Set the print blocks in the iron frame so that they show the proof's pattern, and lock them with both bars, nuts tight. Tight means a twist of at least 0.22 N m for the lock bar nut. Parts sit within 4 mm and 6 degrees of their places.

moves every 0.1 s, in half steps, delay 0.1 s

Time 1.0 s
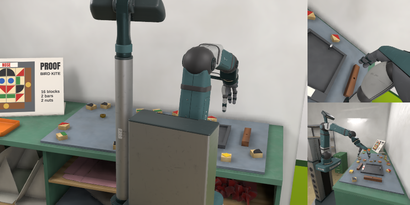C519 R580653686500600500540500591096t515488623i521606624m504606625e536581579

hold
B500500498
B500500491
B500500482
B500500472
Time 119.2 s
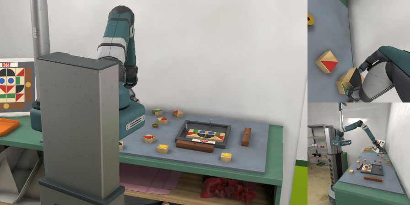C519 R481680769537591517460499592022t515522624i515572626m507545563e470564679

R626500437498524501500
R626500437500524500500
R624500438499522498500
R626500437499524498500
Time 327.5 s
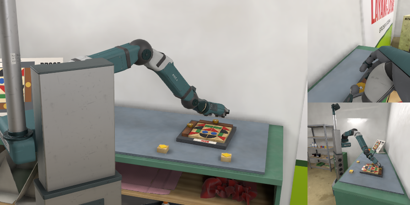C519 R576683735511570570599493491021t516522607i517572607m506544574e488593659

R500504500452468490500
R498502501451466493500
R499504503453464491500
R501504502454462490500
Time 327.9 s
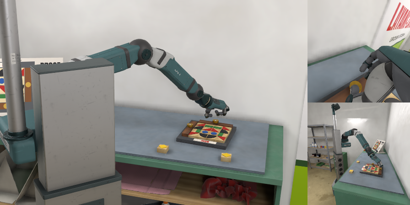C519 R576685734504590543597487518021t516522607i517572607m506544574e488592659

R501506502455460492500
R499504503456460494500
R497506502460462496500
R497506502467466497500
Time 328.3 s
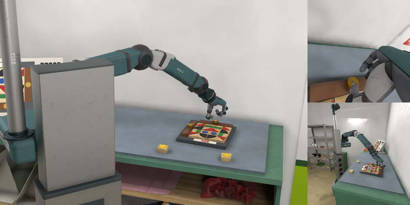C519 R576686733501599514587493548021t516522607i517572607m506544574e488598660

R498504501475472497500
R500502500487484498500
R500500500
R500500500500500500500
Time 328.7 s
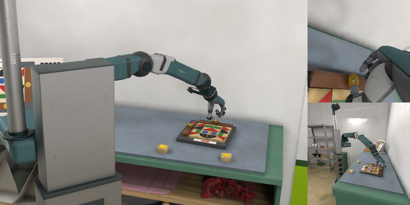C519 R575687732501600499578500562021t516522607i517572607m506544574e488605661

hold
R500500500
hold
R500500500
R500512500499498498500
R500522500496494498500
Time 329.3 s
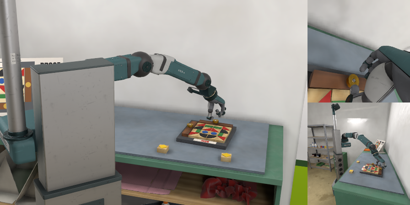C519 R575687733501600499578499562021t516522607i517572607m506544574e488605662

R500528500495492496500
R501524502498494497500
R500516500499496498500
hold
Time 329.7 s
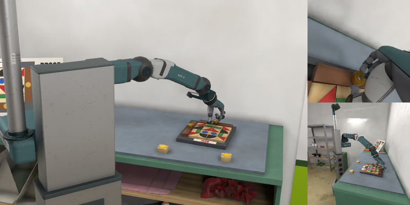C519 R576693733504600497575499566021t516522607i517572607m506544574e489610662

hold
R500502500500500500500t501504500i501495500
hold
Rt501504500
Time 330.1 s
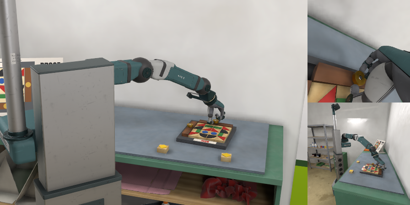C519 R576693733504600496575499566019t517523607i517570607m506544574e489611662

Ri500495501
Rt500502500
Rt499497500i500495500
Rt500502499i501497498
Rt501510496i502490495m500500497
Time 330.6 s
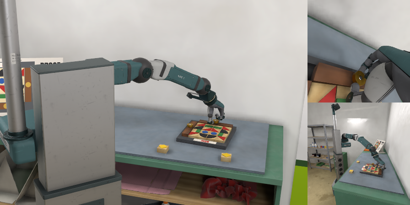C519 R576693733504600497575499566015t517524607i517565609m506544574e488611662

R499500498t502517493i503485491
Rt502517493i503483491m500500497
Rt502518492i503482490m500500497
Rm500500497
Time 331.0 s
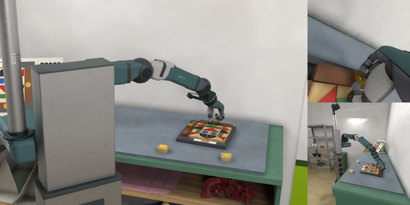C519 R576693733504600496575500566011t517528606i518564607m507544571e489611662

Ri502482491m500500497
R500498500504506502500m500500497
R500498500509514506500
R502498499512522509500t504517492m500500497
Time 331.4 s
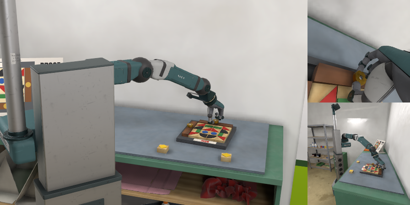C519 R575693733503600498577499564010t516529606i521563608m507544567e489611662

R503498498515524512500
R503500498516526511500m500500497
R503500498518528510500
R503500493518528510500
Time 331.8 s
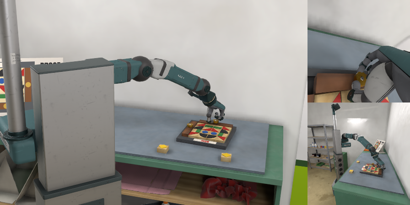C519 R575693734496600508586499550007t519530606i520562607m507544564e489609662

R502498492520528509500
R504498491520528509500
R504498491521528508500
R504498488521528508500
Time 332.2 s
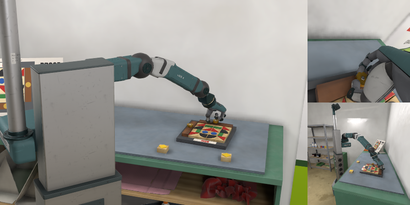C519 R575693734493597522594500533007t519531606i520562607m507544563e489606661

R504498488523526507500
R504500488524526504500
R504500488524526504500
R504500488526526505500
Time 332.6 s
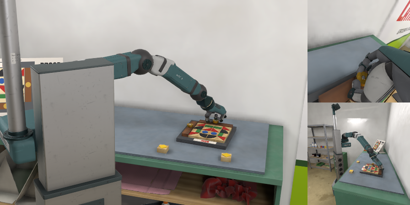C519 R575693735494592538599499517006t518532606i521562608m507544563e489602661

R505500485526526505500
R501498483528524504500
R500498484527522502500
R496500486529522501500
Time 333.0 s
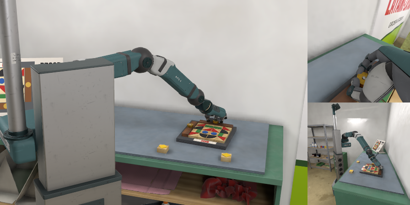C519 R576693736500584554600499502003t521534606i520558608m507544563e489601660

R496502486531520500500
R495504484531520500500
R495506484531518500500
R493510485529516498500t498510495i502485490m500501499
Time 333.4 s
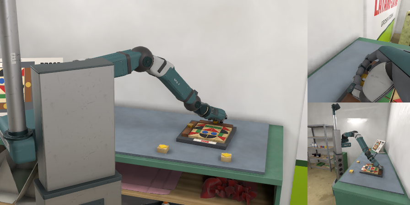C519 R577691736508571570599499489000t522541602i520556607m506544563e489600660

R491512485527512498500t499509497i502485490m500501500
R491512485516508500500t499502501i501491494m500500502
R489514486t498491504i499506499m500499506
Rt497480505i498516500m500498508
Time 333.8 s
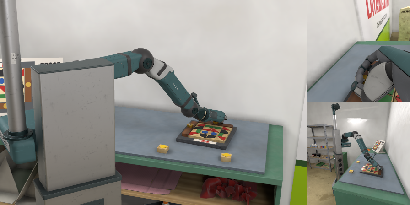C519 R577691736515560578598499483000t520544602i521555608m506545564e489601660

R494514490501502502500t497478505i497518500m500499505
Rt496480503i497514499m500500504
Rt494484502i498506500m500500505
Rt497495500i499500500m500500505
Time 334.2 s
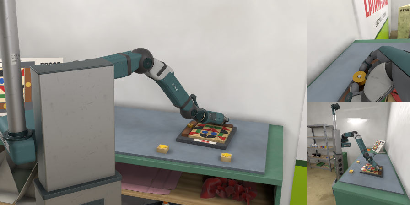C519 R576692735514560579598500482022t517521606i517574607m506543570e489601660

Rt500502500m500501506
Ri500498500m499501507
Rt501503500m499502507
hold
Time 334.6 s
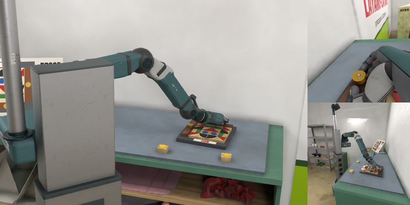C519 R575692734515560579598500482022t516520606i517572607m506543573e489601660

R503500505m500502505
hold
Rm500501504
Rm500500503
R501500506
R501500506497498499500
R501500506482492502500m500500502
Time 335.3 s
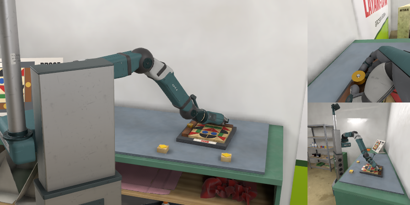C519 R576692734515560579598500482022t516522606i517572607m506544576e489601660

R501498506465484505500
R501498506455478504500m501499501
R503496505451472504500
R503496505449466501500
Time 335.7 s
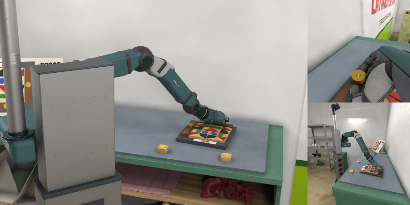C519 R575693734506574566600500491021t517522606i517572607m506544576e489599660

R502496508449460496500m500499500
R502496508454456493500
R500500504455454492500m500500501
R500500500458452488500m500501500
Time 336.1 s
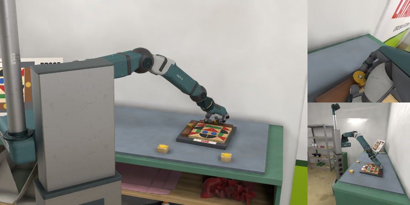C519 R575693734494593537598499518021t517522606i517572607m507542575e489602660

R500500500463452485500
R501498502466452483500m499501499
R499498503468452482500
R499498503474456481500
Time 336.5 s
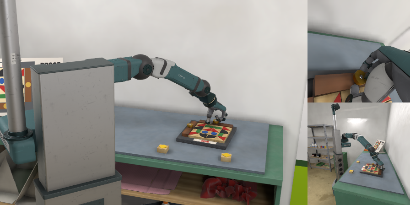C519 R575693732496600508586499550021t517522606i517572607m507543575e489608661

R499498503480462482500
R500498500488478488500
R500500500495492496500
hold
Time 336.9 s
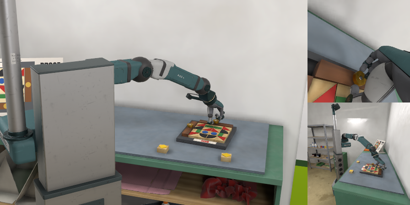C519 R576693732508599493570499571021t517522606i517572607m506544574e488610662

hold
Rt501505500i501495500
hold
hold
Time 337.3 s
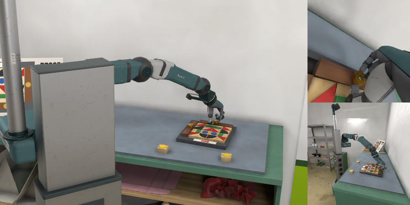C519 R576693732508599493570499571020t517522606i517571607m506544574e488610662

Rt500502500i500495500
hold
Rt499497500i500495500
Rt500504498i501495497m500500499
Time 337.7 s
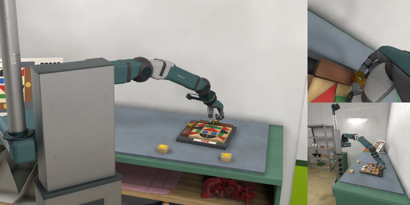C519 R576693732508599493570499571014t517526607i517565608m506543574e488610662

Rt501512495i502489494m500500497
Rt502518492i503484490
Rt502516494i503484492m500500497
Rt502517494i503482492m501500497
R500498500502504503500m501500497
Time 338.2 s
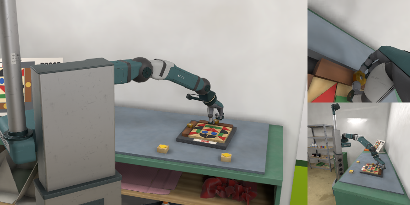C519 R576693732508599493570499571010t517529605i518564606m506544571e488610662

R500500500505510504500t502517492m500500497
R498500501507512507500m500500497
R502500499509514506500
R506500499509516506500t505516492i494488492m500500497
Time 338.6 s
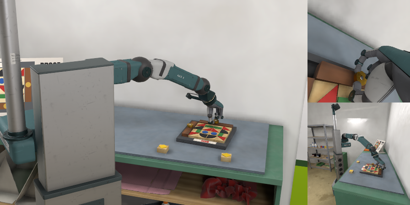C519 R575693732505600495574500567006t515530606i527559606m506544567e488610662

R506498499509516506500
R506498499510516508500t507515492m500501497
R508498498510518508500
R509498492510518508500t502517492i498485492
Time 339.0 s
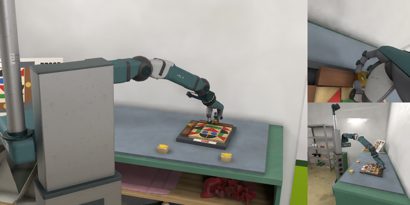C519 R574693733500600501580499559003t518533605i524558606m506544564e488609662

R508496490511518507500
R510496489511518507500i500484492
R507496489511518507500t499511495i503485492
R504496488512518504500t499511494
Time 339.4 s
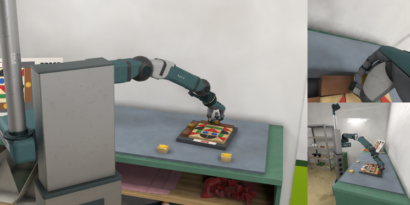C519 R575694734495600508587500550000t521542602i519554605m507545563e489609661

R503498489513518506500t499512493i503485491
R503498489513518506500t499513492i503485491
R503498489513518506500t499514491i503484490
R500500488513518506500
